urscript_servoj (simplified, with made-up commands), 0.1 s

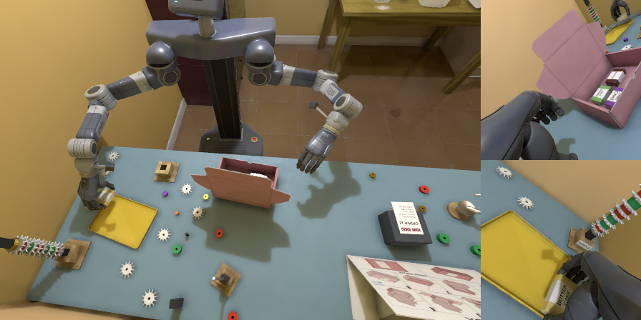R joints 55 88 -78 68 69 -70 27, 623 -396 834, -6 1 -100, 97 -24 -7, 62, tips 15 7 124, 21 84 125, 4 84 125, -13 85 122, -28 81 109. L joints 87 79 -64 87 113 -72 -41, 478 389 912, 25 -19 -95, -75 59 -31, 62, tips 15 -8 124, 21 -85 126, 4 -85 125, -13 -85 122, -28 -88 109. Torso joints 388. Base. Camera 885 208 1641, -49 -8 -87, -6 100 -6
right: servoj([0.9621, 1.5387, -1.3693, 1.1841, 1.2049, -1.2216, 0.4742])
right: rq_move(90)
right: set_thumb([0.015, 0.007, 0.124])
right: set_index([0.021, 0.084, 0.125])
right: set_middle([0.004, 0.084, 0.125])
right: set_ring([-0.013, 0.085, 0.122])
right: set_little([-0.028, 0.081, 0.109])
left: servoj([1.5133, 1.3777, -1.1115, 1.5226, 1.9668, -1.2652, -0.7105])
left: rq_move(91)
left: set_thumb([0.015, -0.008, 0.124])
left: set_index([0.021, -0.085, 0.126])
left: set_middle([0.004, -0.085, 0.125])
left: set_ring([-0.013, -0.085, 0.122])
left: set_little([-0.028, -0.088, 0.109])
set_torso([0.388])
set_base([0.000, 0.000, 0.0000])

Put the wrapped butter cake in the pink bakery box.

right: servoj([1.0203, 1.5687, -1.3089, 1.3598, 1.2700, -1.2969, 0.4357])
right: rq_move(131)
right: set_thumb([0.015, 0.014, 0.124])
right: set_index([0.021, 0.080, 0.125])
right: set_middle([0.004, 0.082, 0.125])
right: set_little([-0.028, 0.082, 0.109])
left: set_little([-0.028, -0.087, 0.109])
